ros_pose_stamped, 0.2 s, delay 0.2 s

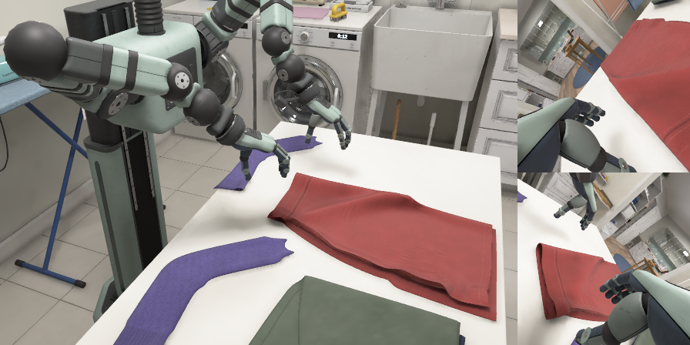R 442 -158 138, 12 9 -99, 81 57 15, 60, tips 12 3 105, 18 75 106, 3 76 105, -11 76 102. L 489 89 106, 3 1 -100, -99 -10 -3, 80, tips 13 7 104, 18 -85 105, 3 -87 105, -11 -87 102. Base. Camera 824 -922 640, -40 77 -51, 89 46 -1
right_pose: {position: {x: 0.4419, y: -0.1575, z: 0.1384}, orientation: {x: 0.459, y: 0.885, z: 0.068, w: 0.030}}
right_gripper: {position: 0.0597}
right_thumb: {thumb_x: 0.0124, thumb_y: 0.0033, thumb_z: 0.1046}
right_index: {index_x: 0.0182, index_y: 0.0755, index_z: 0.1056}
right_middle: {middle_x: 0.0033, middle_y: 0.0758, middle_z: 0.1053}
right_ring: {ring_x: -0.0108, ring_y: 0.0760, ring_z: 0.1024}
left_pose: {position: {x: 0.4892, y: 0.0895, z: 0.1065}, orientation: {x: -0.742, y: 0.670, z: -0.007, w: 0.012}}
left_gripper: {position: 0.0804}
left_thumb: {thumb_x: 0.0127, thumb_y: 0.0070, thumb_z: 0.1041}
left_index: {index_x: 0.0177, index_y: -0.0847, index_z: 0.1054}
left_middle: {middle_x: 0.0029, middle_y: -0.0873, middle_z: 0.1053}
left_ring: {ring_x: -0.0107, ring_y: -0.0869, ring_z: 0.1018}
base: {forward: 0.0000, left: 0.0000, turn_left: 0.000}

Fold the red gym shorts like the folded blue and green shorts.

right_pose: {position: {x: 0.4479, y: -0.1336, z: 0.1062}, orientation: {x: 0.488, y: 0.871, z: 0.057, w: 0.029}}
right_gripper: {position: 0.0601}
right_thumb: {thumb_x: 0.0125, thumb_y: 0.0037, thumb_z: 0.1046}
right_index: {index_x: 0.0181, index_y: 0.0756, index_z: 0.1056}
right_middle: {middle_x: 0.0033, middle_y: 0.0760, middle_z: 0.1053}
right_ring: {ring_x: -0.0107, ring_y: 0.0762, ring_z: 0.1024}
left_pose: {position: {x: 0.4708, y: 0.0564, z: 0.0954}, orientation: {x: -0.684, y: 0.729, z: -0.019, w: 0.021}}
left_gripper: {position: 0.0700}
left_thumb: {thumb_x: 0.0128, thumb_y: 0.0009, thumb_z: 0.1044}
left_index: {index_x: 0.0177, index_y: -0.0794, index_z: 0.1056}
left_middle: {middle_x: 0.0030, middle_y: -0.0817, middle_z: 0.1053}
left_ring: {ring_x: -0.0107, ring_y: -0.0799, ring_z: 0.1018}
base: {forward: 0.0002, left: 0.0000, turn_left: 0.000}
